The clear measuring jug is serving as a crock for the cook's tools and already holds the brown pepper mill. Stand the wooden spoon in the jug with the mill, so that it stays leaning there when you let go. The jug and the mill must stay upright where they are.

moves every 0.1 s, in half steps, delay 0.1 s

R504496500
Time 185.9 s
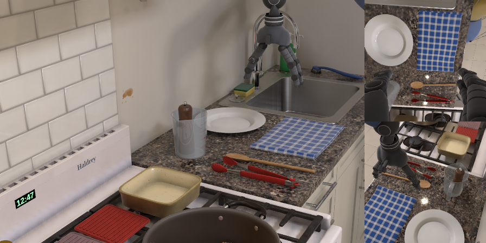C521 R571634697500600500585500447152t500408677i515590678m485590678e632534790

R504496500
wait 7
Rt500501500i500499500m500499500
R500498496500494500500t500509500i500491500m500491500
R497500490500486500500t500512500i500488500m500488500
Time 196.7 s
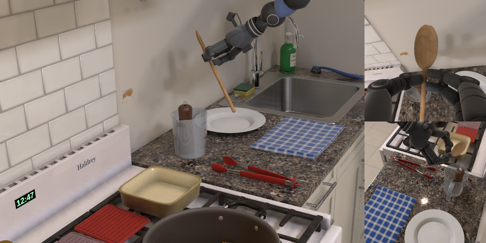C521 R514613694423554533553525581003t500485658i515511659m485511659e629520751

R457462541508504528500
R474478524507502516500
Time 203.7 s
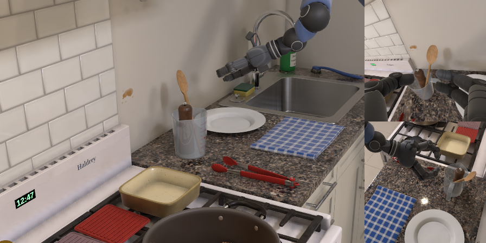C521 R527629689412545514530529591044t500466658i515532660m485532660e626526762

hold
hold
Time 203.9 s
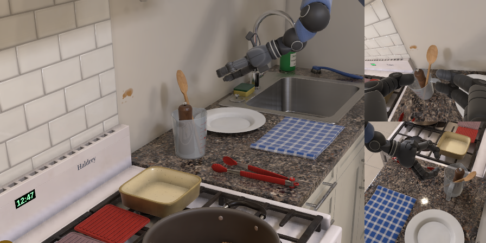C521 R527629689412545514530529591044t500466658i515532660m485532660e626526762

hold
hold
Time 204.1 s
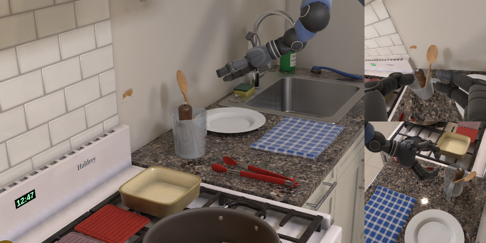C521 R527629689412545514530529591044t500466658i515532660m485532660e626526762

hold
hold
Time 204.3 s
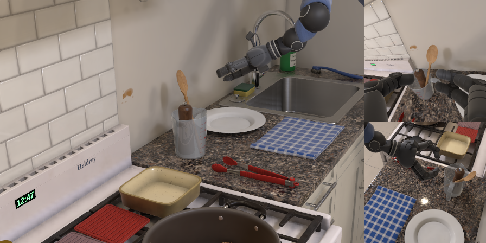C521 R527629689412545514530529591044t500466658i515532660m485532660e626526762

done
